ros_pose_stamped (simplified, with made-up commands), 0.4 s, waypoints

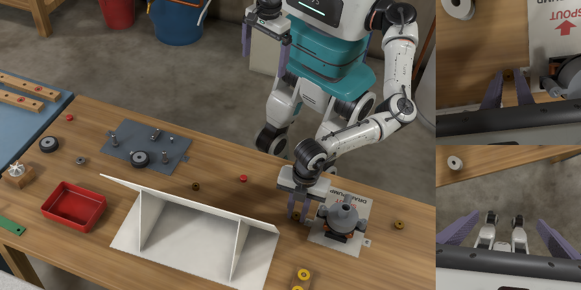R 373 7 1093, 0 0 -100, 0 -100 0, 128. L 593 343 868, 0 0 -100, -40 92 0, 24. Base. Camera 1294 717 2002, -48 -47 -74, -70 71 1
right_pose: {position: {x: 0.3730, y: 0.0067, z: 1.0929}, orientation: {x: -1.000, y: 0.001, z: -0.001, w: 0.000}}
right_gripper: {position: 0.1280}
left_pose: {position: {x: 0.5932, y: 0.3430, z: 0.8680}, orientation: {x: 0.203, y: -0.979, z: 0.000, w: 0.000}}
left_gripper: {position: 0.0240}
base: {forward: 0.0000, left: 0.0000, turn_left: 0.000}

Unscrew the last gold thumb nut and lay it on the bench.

right_pose: {position: {x: 0.3729, y: 0.0067, z: 1.0929}, orientation: {x: -1.000, y: 0.001, z: -0.001, w: 0.000}}
left_pose: {position: {x: 0.5933, y: 0.3431, z: 0.8678}, orientation: {x: 0.205, y: -0.979, z: 0.001, w: 0.000}}
left_gripper: {position: 0.0480}
base: {forward: -0.0001, left: -0.0001, turn_left: 0.000}
